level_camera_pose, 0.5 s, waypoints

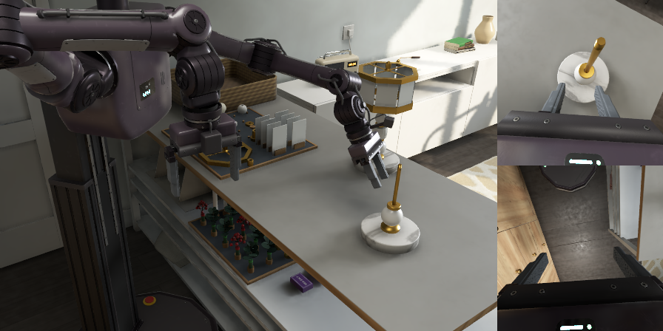R -84 473 808, 0 100 0, 88 0 47, 110. L 353 687 1178, 43 86 -27, -53 0 -85, 49. Base. Camera 1594, 0 48 88, 100 1 0
R479618452500600500588500547110 L588672544543586473447500415049 B500500500

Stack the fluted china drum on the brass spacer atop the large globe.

L573670586550585483468499405049
